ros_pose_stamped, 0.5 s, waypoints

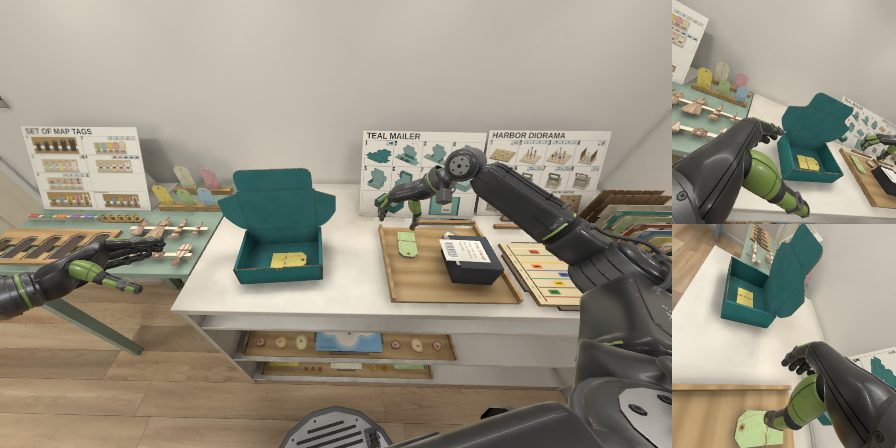R 518 -288 977, 0 0 -100, 66 76 0, 71, tips 15 4 125, 21 90 126, 4 90 125, -12 91 122, -27 91 108. L 450 291 1040, 0 -91 -42, -100 0 0, 96, tips 15 12 123, 21 -106 124, 4 -107 126, -13 -107 122, -28 -103 103. Base. Camera 103 -18 1403, 71 -16 -69, -22 -98 0
right_pose: {position: {x: 0.5176, y: -0.2876, z: 0.9768}, orientation: {x: -0.350, y: -0.937, z: -0.001, w: 0.002}}
right_gripper: {position: 0.0714}
right_thumb: {thumb_x: 0.0150, thumb_y: 0.0037, thumb_z: 0.1246}
right_index: {index_x: 0.0211, index_y: 0.0898, index_z: 0.1255}
right_middle: {middle_x: 0.0038, middle_y: 0.0903, middle_z: 0.1252}
right_ring: {ring_x: -0.0121, ring_y: 0.0906, ring_z: 0.1216}
right_little: {little_x: -0.0271, little_y: 0.0913, little_z: 0.1085}
left_pose: {position: {x: 0.4503, y: 0.2906, z: 1.0396}, orientation: {x: 0.595, y: -0.595, z: 0.382, w: 0.382}}
left_gripper: {position: 0.0960}
left_thumb: {thumb_x: 0.0154, thumb_y: 0.0124, thumb_z: 0.1230}
left_index: {index_x: 0.0214, index_y: -0.1056, index_z: 0.1243}
left_middle: {middle_x: 0.0044, middle_y: -0.1068, middle_z: 0.1255}
left_ring: {ring_x: -0.0126, ring_y: -0.1070, ring_z: 0.1215}
left_little: {little_x: -0.0280, little_y: -0.1027, little_z: 0.1032}
base: {forward: 0.0000, left: 0.0000, turn_left: 0.000}

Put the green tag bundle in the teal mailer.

right_pose: {position: {x: 0.5228, y: -0.3602, z: 0.9767}, orientation: {x: -0.168, y: -0.986, z: 0.003, w: 0.000}}
right_gripper: {position: 0.0728}
right_thumb: {thumb_x: 0.0150, thumb_y: 0.0027, thumb_z: 0.1245}
right_index: {index_x: 0.0211, index_y: 0.0903, index_z: 0.1255}
right_middle: {middle_x: 0.0038, middle_y: 0.0906, middle_z: 0.1252}
right_ring: {ring_x: -0.0121, ring_y: 0.0916, ring_z: 0.1216}
right_little: {little_x: -0.0272, little_y: 0.0917, little_z: 0.1083}
left_pose: {position: {x: 0.4505, y: 0.2903, z: 1.0396}, orientation: {x: 0.595, y: -0.595, z: 0.382, w: 0.381}}
left_thumb: {thumb_x: 0.0161, thumb_y: 0.0121, thumb_z: 0.1228}
left_index: {index_x: 0.0213, index_y: -0.1061, index_z: 0.1241}
left_middle: {middle_x: 0.0043, middle_y: -0.1069, middle_z: 0.1251}
left_ring: {ring_x: -0.0123, ring_y: -0.1064, ring_z: 0.1214}
left_little: {little_x: -0.0283, little_y: -0.1046, little_z: 0.1026}
base: {forward: 0.0000, left: 0.0001, turn_left: 0.000}
